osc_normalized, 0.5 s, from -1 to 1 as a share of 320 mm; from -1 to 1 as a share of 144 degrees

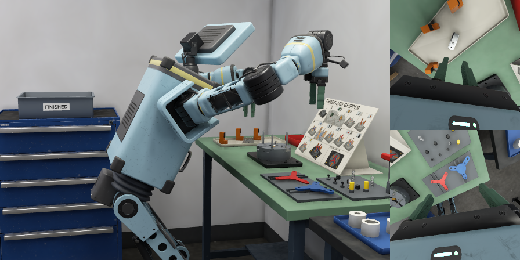R 461 -401 309, 1 0 -100, -27 -96 0, 110. L 525 425 158, 0 0 -100, 58 -82 0, 32. Base. Camera -327 -1887 487, 23 96 -17, 97 -24 1

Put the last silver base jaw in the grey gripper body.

[0.000, 0.000, 0.000, 0.000, 0.000, 0.000, -1.00, -0.005, 0.038, -0.208, 0.001, 0.001, -0.057, 0.42, 0.000, 0.000, 0.000]
